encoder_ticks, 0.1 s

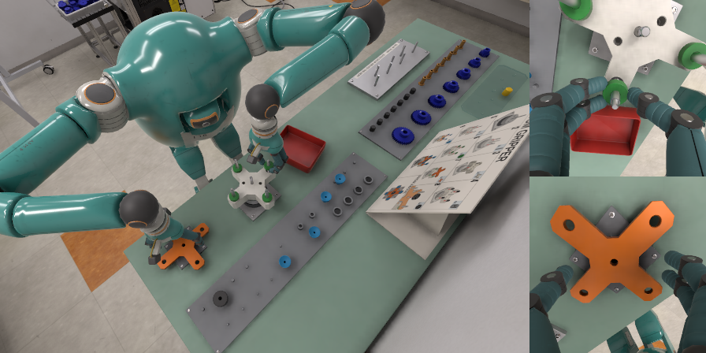R joints 101 89 -72 126 -85 82 7, 422 -263 47, 0 0 -100, -58 -81 0, 99, tips 0 -58 146, 12 58 147, -12 58 147. L joints 132 56 -86 120 -73 80 -64, 397 55 117, 1 0 -100, -90 -43 -1, 20, tips 0 18 145, 12 -19 146, -12 -19 146. Torso joints 374. Base. Camera 745 -158 756, -43 25 -87, 57 82 -5
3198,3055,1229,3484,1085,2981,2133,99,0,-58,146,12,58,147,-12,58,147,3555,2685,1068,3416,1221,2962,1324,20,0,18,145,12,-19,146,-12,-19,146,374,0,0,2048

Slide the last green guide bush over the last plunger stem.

3199,3055,1229,3484,1086,2982,2133,99,0,-59,146,12,58,147,-12,58,147,3549,2684,1066,3419,1212,2957,1327,5,0,12,143,12,-14,145,-12,-13,145,373,0,0,2048
